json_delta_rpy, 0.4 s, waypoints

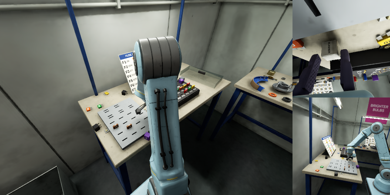R 401 -259 31, -3 -44 -90, 100 -6 0, 38. Base. Head -38 38. Camera 8 131 562, 61 -49 -62, -62 -78 0

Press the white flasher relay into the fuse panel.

{"arm": {"position": {"x": -0.8, "y": -2.6, "z": -12.6}, "rotation": {"roll": 0.0, "pitch": 0.1, "yaw": -0.9}}, "base": {"forward": 0.0, "left": 0.1, "turn_left": 0.0}}
